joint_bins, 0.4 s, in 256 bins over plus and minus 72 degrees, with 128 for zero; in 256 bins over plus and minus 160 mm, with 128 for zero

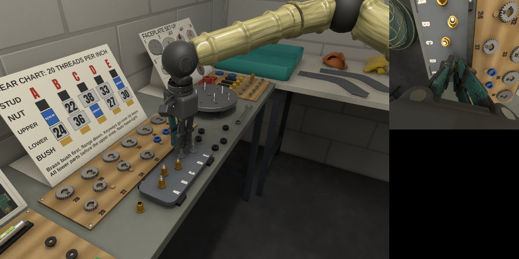R joints 107 33 70 98 -78 -78 -19, 766 -79 78, 0 0 -100, 99 -16 0, 10. Torso joints 564. Camera 356 402 509, 51 -67 -53, -79 -61 1

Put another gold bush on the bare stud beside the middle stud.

125 128 128 128 125 130 129 0 128
